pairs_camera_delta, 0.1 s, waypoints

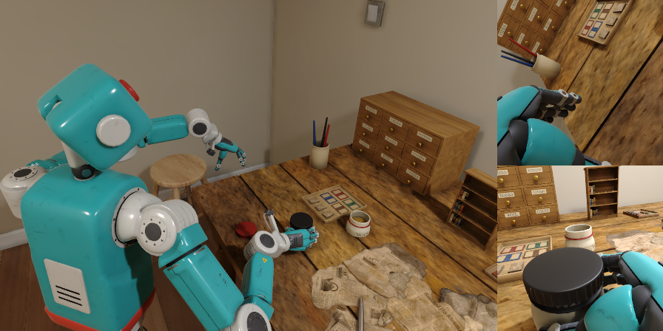R 133 163 866, 21 -5 98, 98 -2 -21, 52, tips 11 -1 82, 15 61 83, 4 62 83, -8 60 80, -19 58 72. L -52 1 966, 0 84 54, -94 18 -29, 63, tips 10 8 81, 14 -69 82, 2 -70 83, -8 -70 81, -19 -69 68. Camera 1403, -1 -84 -54

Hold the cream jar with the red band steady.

R: position x=+8 y=+18 z=+4 rotation rx=+0.0 ry=-0.1 rz=-0.3 grip=-15 thumb thumb_x=+1 thumb_y=+26 thumb_z=-2 index index_x=+0 index_y=-13 index_z=+0 middle middle_x=+1 middle_y=-8 middle_z=-1 ring ring_x=+1 ring_y=-3 ring_z=+0 | L: position x=+0 y=+0 z=+1 rotation rx=-0.2 ry=+0.5 rz=+0.2 thumb thumb_x=+0 thumb_y=+0 thumb_z=+0 index index_x=+0 index_y=-1 index_z=+0 middle middle_x=+0 middle_y=+0 middle_z=+0 little little_x=+0 little_y=+0 little_z=+0
